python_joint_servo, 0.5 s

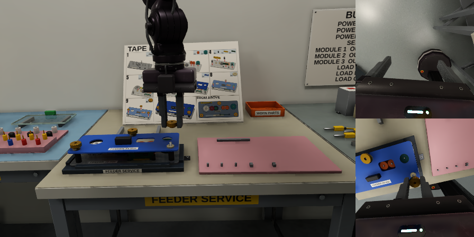R joints 79 37 -115 106 -61 -17 -143, 378 -145 111, 0 0 -100, -87 -50 0, 25. L joints 74 58 -94 84 -71 -7 115, 486 356 158, 0 0 -100, 0 -100 0, 110. Torso joints 945. Base. Camera -14 278 307, 63 -71 -31, -76 -65 -4
right.servo_j([1.372, 0.653, -2.002, 1.854, -1.073, -0.304, -2.504])
right.gripper.move(0.025)
left.servo_j([1.283, 1.019, -1.633, 1.475, -1.248, -0.119, 2.011])
left.gripper.move(0.110)
torso.move(0.945)
base.move(0.000, 0.000, 0.000)

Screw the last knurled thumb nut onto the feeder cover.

right.servo_j([1.380, 0.620, -2.009, 1.843, -1.075, -0.294, -2.585])
right.gripper.move(0.000)
